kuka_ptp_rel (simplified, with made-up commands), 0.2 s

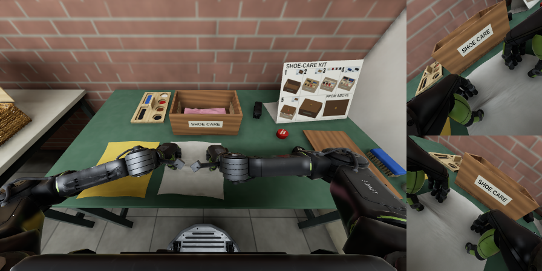R joints 61 34 -88 130 -159 86 -90, 388 -29 17, 6 14 -99, 99 12 8, 32, tips 15 24 124, 21 70 125, 4 73 125, -13 71 122, -28 72 109. L joints 43 50 -66 134 24 -76 70, 398 115 17, 6 -13 -99, -98 16 -8, 38, tips 15 -19 124, 21 -70 125, 4 -73 125, -13 -70 122, -27 -73 109. Torso joints 361. Base. Head 0 49. Camera 99 0 527, 66 0 -75, 0 -100 0

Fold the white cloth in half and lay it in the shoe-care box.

R: PTP_REL {A1 -0.19, A2 0.04, A3 -0.37, A4 -0.09, A5 -1.32, A6 -0.21, A7 0.10}
R: GRIP(21.8)
R: SET_thumb({thumb_x 0.8, thumb_y 9.1, thumb_z -2.1})
R: SET_index({index_x 0.0, index_y -4.5, index_z -0.8})
R: SET_middle({middle_x 0.0, middle_y -0.5, middle_z -0.8})
R: SET_ring({ring_x 0.0, ring_y -4.3, ring_z 0.0})
R: SET_little({little_x 0.9, little_y -4.4, little_z 0.0})
L: PTP_REL {A1 0.06, A2 -0.03, A3 0.04, A4 -0.34, A5 0.12, A6 0.24, A7 -0.17}
L: GRIP(21.2)
L: SET_thumb({thumb_x -0.4, thumb_y 3.5, thumb_z 0.3})
L: SET_index({index_x 0.0, index_y 1.7, index_z 0.0})
L: SET_middle({middle_x 0.0, middle_y 3.0, middle_z 0.0})
L: SET_ring({ring_x 0.0, ring_y 1.6, ring_z 0.0})
L: SET_little({little_x -0.8, little_y 2.7, little_z 0.0})
